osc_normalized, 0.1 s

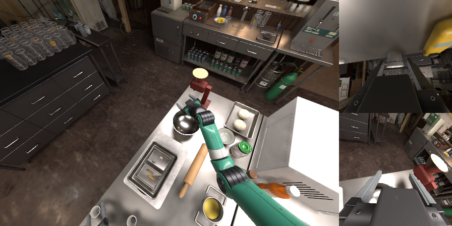R 613 -304 252, 84 -14 -53, 6 -94 34, 80. L 335 358 29, 78 24 -58, -29 96 0, 64. Base. Camera 261 -31 820, 47 -23 -85, -45 -89 0

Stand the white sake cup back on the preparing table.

[0.000, 0.000, 0.000, 0.000, 0.000, 0.000, -1.00, -0.030, -0.005, 0.032, 0.000, 0.000, 0.000, -0.61, 0.000, 0.000, 0.000]
